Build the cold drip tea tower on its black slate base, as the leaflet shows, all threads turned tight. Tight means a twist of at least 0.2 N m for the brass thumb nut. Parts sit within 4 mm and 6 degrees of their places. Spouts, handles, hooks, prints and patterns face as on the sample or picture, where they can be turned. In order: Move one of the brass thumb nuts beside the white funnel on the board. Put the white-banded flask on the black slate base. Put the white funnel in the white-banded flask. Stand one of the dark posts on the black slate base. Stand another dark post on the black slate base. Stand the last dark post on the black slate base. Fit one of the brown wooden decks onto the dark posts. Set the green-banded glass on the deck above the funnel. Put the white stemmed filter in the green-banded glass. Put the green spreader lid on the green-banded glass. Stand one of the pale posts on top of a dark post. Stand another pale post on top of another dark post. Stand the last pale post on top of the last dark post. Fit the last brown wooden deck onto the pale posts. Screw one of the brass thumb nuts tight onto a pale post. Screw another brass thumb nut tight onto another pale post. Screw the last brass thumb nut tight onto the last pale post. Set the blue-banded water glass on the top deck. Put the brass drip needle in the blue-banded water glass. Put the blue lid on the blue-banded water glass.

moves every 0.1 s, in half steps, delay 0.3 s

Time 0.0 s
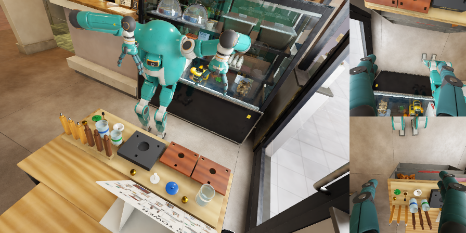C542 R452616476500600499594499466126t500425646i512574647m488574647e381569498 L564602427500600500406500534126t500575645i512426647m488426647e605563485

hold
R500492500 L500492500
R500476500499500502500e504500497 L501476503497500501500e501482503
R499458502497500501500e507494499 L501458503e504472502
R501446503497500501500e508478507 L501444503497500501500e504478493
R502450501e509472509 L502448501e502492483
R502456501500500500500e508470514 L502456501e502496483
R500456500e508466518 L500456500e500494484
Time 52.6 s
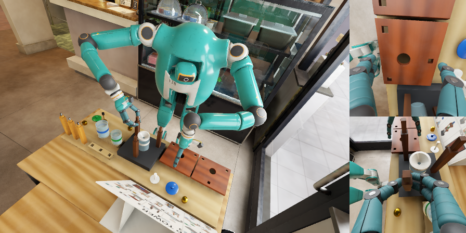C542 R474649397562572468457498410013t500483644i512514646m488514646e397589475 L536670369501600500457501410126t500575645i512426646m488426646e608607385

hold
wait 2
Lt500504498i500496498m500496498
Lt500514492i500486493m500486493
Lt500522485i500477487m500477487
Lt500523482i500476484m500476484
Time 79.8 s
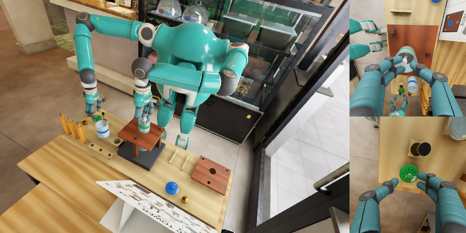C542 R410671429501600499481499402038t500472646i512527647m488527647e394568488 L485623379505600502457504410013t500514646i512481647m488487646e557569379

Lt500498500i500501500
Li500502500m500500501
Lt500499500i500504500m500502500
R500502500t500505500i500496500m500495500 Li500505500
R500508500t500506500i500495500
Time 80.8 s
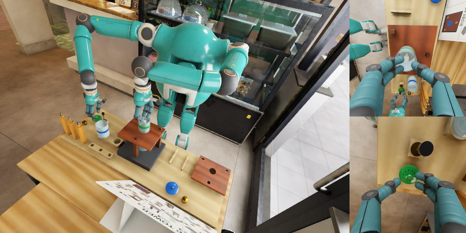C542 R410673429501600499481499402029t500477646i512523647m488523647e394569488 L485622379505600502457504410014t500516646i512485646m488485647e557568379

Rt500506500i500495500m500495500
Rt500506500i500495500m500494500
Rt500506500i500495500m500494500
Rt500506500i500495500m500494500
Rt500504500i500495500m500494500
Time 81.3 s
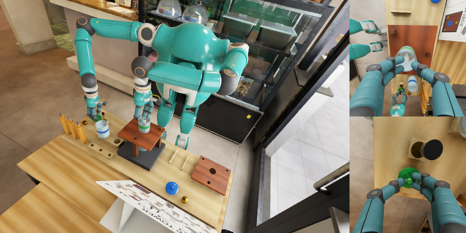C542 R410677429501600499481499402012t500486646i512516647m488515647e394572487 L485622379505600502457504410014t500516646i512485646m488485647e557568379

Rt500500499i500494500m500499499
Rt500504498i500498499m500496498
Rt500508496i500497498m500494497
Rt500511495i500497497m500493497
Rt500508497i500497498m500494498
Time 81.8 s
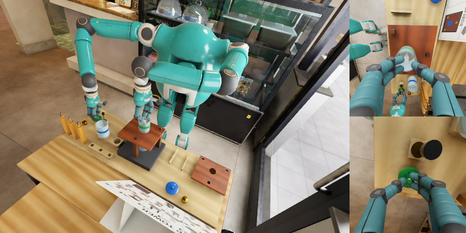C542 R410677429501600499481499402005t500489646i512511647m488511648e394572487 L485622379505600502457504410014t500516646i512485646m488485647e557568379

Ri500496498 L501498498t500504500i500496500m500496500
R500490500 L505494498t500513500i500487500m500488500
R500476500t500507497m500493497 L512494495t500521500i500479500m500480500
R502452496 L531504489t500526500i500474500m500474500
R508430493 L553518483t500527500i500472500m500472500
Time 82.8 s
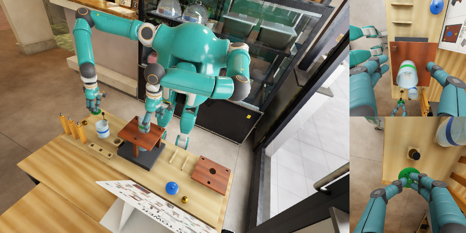C542 R413659427500600499481499402003t500491646i512511646m488511647e394563489 L499626374505600501457503410092t500555646i512446647m488446648e568570375

R570438456 L589546471499500502500t500525483i500473485m500473484
R574446452e499524440 L589546471t500516487
R580452450 L591544472t500510491
R581456448 L590546469499500502500t500504496
R581458448 L589548471
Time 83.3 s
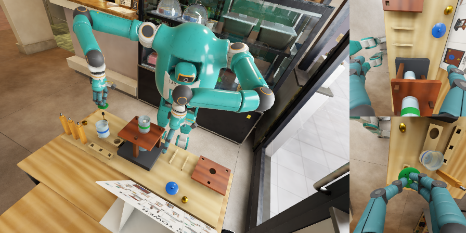C542 R428640418500600499481499402002t500491646i512511646m488511647e394562483 L521638367504600501457502410126t500590636i512409636m488409637e593577373

R580456450 L589546471
R580456450 L589544471
R582456449 L589546471499500502500
R582458449 L589548471
R581458448498500499500 L583546473
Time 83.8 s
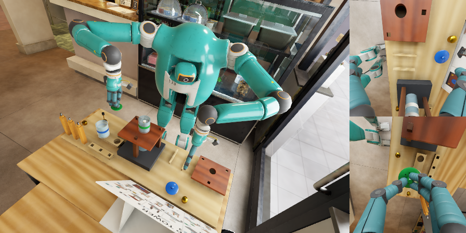C542 R452626403500600499481499402002t500491646i512511646m488511647e398570460 L549652358503600501456502410126t500600627i512400631m488402631e616581378

R580460450e557488417 L575542475
R579466452e561486422 L559536480499498502500
R573476453e562490432 L542530486
R559496464 L522526494
R541514475 L506520497
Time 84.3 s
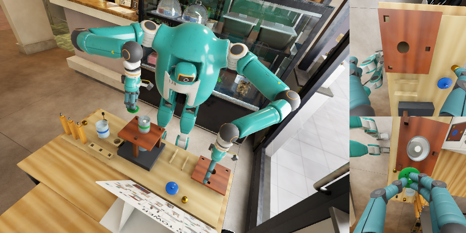C542 R475615389501600499481499402002t500491646i512511646m488511647e411571434 L571664351502600500456501410126t500600627i512400631m488402631e631583385

R521522486
R505520496 L497502501
R500512500
hold
R500500500
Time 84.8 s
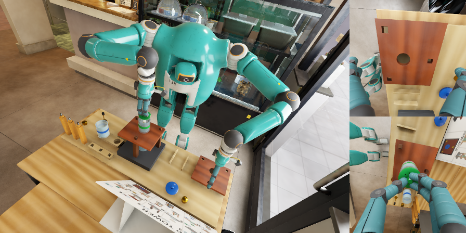C542 R487615382501600499481499402002t500491646i512511646m488511647e423571422 L576669350501600500457501410126t500600627i512400631m488402631e634585387

hold
hold
L500500500
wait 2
R500508500501500503500
R500516500
R500516500
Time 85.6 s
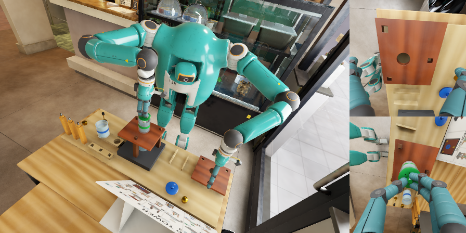C542 R487617382501600499481499402002t500491646i512511646m488511647e423572422 L575669350501600500457501410126t500600627i512400631m488402631e634585387

R499512502
R499512502
R500512500
hold
hold
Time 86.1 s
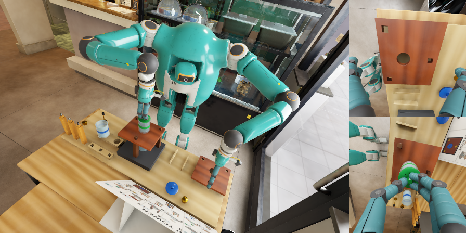C542 R486621382500600499481499402002t500491646i512511646m488511647e423573422 L575669350501600500457501410126t500600627i512400631m488402631e634585387

hold
Rt500506497i500497499m500495498
R500500500500498500500t500493499i500507500m500505499
Rt500481500i500518500m500517500
R500498500t500477500i500518500m500521500
R500488500t500480500i500518500m500519500
R498478499t500489500i500510500m500510500
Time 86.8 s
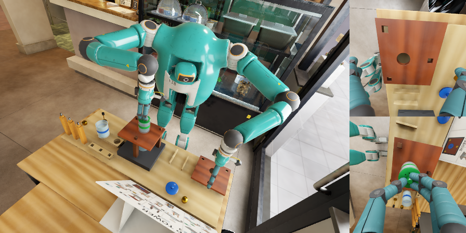C542 R487622382500600499482499402007t500489645i512513646m488513646e423574422 L575669350501600500457501410126t500600627i512400631m488402631e634585387

R491478500499502497500
R477484501497502494500
R451496503495504488500
R427508504493506483500
R409518505491508479500
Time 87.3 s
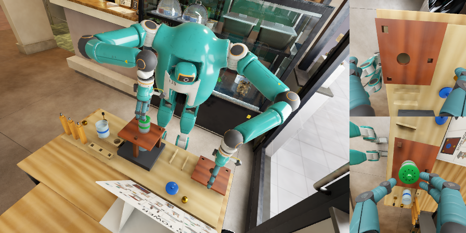C542 R485618382501600499481499402049t500467645i512533646m488533647e423572422 L575669350501600500457500410126t500600627i512400631m488402631e634585387

R397522505490508476500 L500500500
R394524506490508476500
R392526505490508476500
R393526503490508476500e463494594
R393524503493508476500
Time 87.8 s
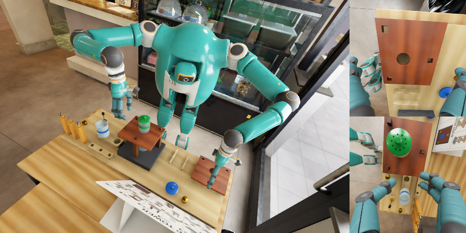C542 R462621383519598490475495403049t500466645i512533646m488533647e406575443 L575669350501600500457500410126t500600627i512400631m488402631e634585387

R395524504493508476500
R395526504491508475500
R393526503491506475500
R395530504493506476500
R409548503494508474500
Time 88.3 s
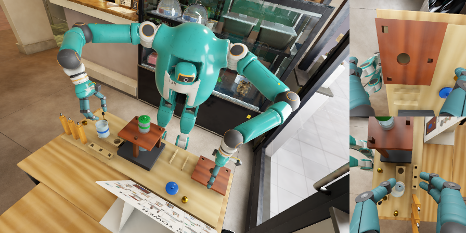C542 R434628383540589480466495406049t500466645i512533646m488533647e396575467 L575669350501600500457500410126t500600627i512400631m488402631e634585387

R428564502492508473500
R455570503492506477500
R480564503495504484500
R495548502499502490500
R500528500
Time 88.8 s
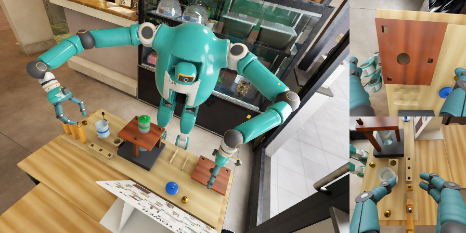C542 R411638384558576472459498409049t500466645i512533646m488533647e396584472 L575669350501600500457501410126t500600627i512400631m488402631e634585387

R501514498
hold
hold
hold
hold
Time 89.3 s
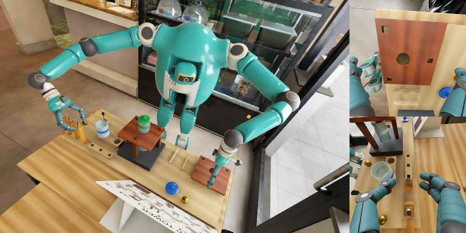C542 R408649384564570469457499410049t500466645i512533646m488533647e399593470 L575669350501600500457500410126t500600627i512400631m488402631e634585387

R499508502500502500500t500505500i500495500m500495500
R499516502
R499524502498502499500t500505500m500495500
R500524500t500505500i500495500m500495500
R500518500t500505500i500495500m500495500
R500510500t500505500m500495500
R500506500t500505500i500496500m500495500
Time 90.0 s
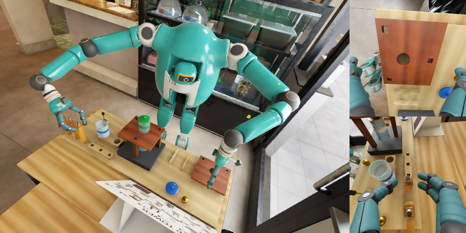C542 R408652384564570468456499410041t500471645i512529646m488529647e399594470 L575669350501600500457501410126t500600627i512400631m488402631e634585387

Rt500505500i500496500m500495500
Rt500505500i500496500m500495500
Rt500505500i500496500m500495500
Rt500505500i500496500m500495500
Rt500505500i500496500m500495500
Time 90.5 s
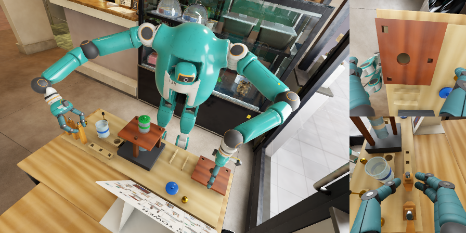C542 R408655384564570468456499410027t500478645i512523646m488522647e400596470 L575669350501600500457501410126t500600627i512400631m488402631e634585387

Rt500505500i500496500m500494500
Rt500499500i500496501m500500499
Rt500506498i500496499m500495498
Rt500517492i500489495m500487494
R500500500t500527486i500482492m500479492
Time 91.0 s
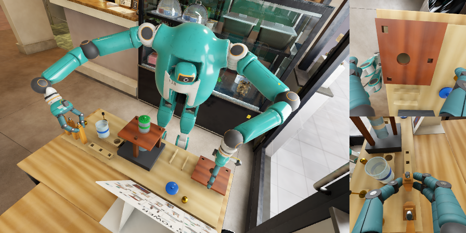C542 R408655384564570468456499410017t500483646i512518647m488517647e400596470 L575669350501600500457501410126t500600627i512400631m488402631e634585387

R500490500t500528484i500480491m500477490e496486500
R500474500t500527485
R500452500
R502436501t500526486i500480491
R507414499
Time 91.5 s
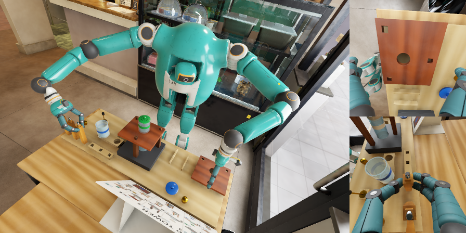C542 R408655384564570468456499410014t500485645i512516646m488516646e399595470 L575669350501600500457501410126t500600627i512400631m488402631e634585387

R516402500
R528400499
R541406500
R556412498500498500500e493452512
R567422498e495456509
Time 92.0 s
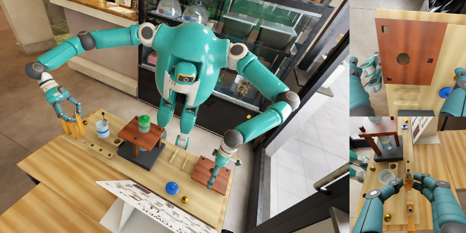C542 R410635384564570468456499410013t500485645i512516646m488516646e396585474 L575669350501600500457501410126t500600627i512400631m488402631e634585387

R578432499e496464507
R585444499501500498500e498474504
R592450498
R594456499
R597462498
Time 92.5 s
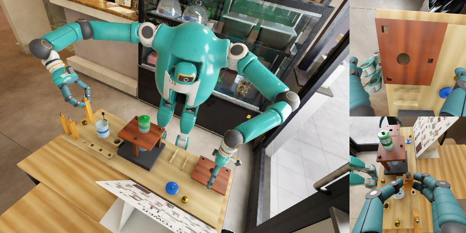C542 R426612384564570468457499410013t500485645i512516646m488516646e394573477 L575669350501600500457501410126t500600627i512400631m488402631e634585387

R597462498
R598464499
R597462498500498500500
R597462498e511492451
R597462498
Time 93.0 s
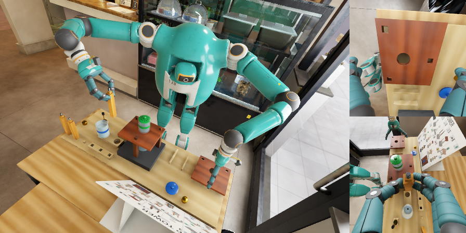C542 R452600384564570469457499410013t500485645i512516646m488516646e395569474 L575669350501600500457501410126t500600627i512400631m488402631e634585387

R598466499
R598476499
R598488499
R597512498
R578544499
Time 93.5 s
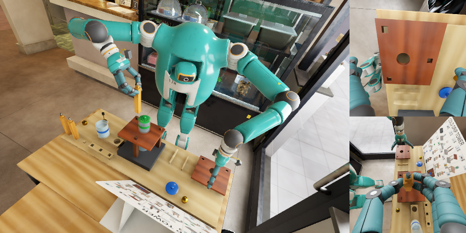C542 R480590384564571470458499409013t500485645i512516646m488516646e398568459 L575669350501600500457501410126t500600627i512400631m488402631e634585388

R556568501499498497500
R530572500
R512564500e502528496
R504546502e499516502
R501528503
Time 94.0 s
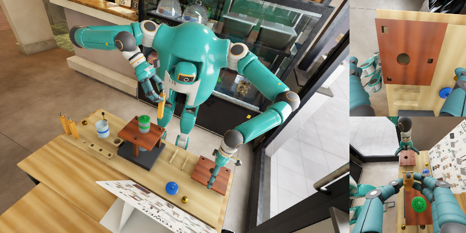C542 R503597384565570470458499409013t500485645i512516646m488516646e405573444 L576669350501600500457501410126t500600627i512400631m488402631e634585388

R500510500
hold
hold
hold
Rt500525487i500479490
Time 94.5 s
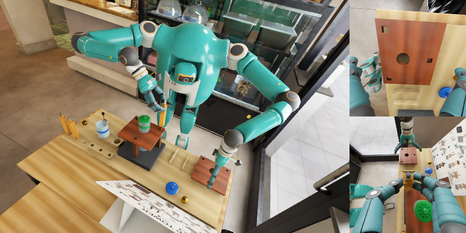C542 R505608384565570470459499409013t500485645i512516646m488516646e405578444 L575669350501600500457500410126t500600627i512400631m488402631e634585387

hold
hold
R499508502498502504500
R499516502494502506500
R499518502
R500516500
